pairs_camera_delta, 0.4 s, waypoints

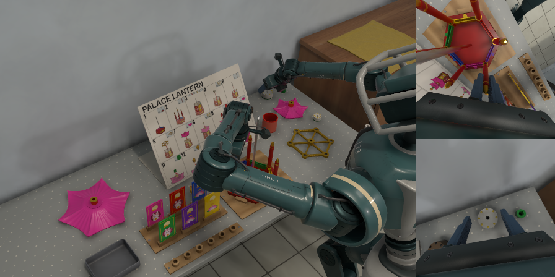R 250 -210 1897, -30 25 92, 88 -31 37, 66. L 84 79 1444, -2 74 68, -27 65 -71, 13. Base. Camera 1175, 2 -73 -68

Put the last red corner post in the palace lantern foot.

R: position x=+0 y=+0 z=+0 | L: position x=+1 y=+7 z=+7 grip=-13
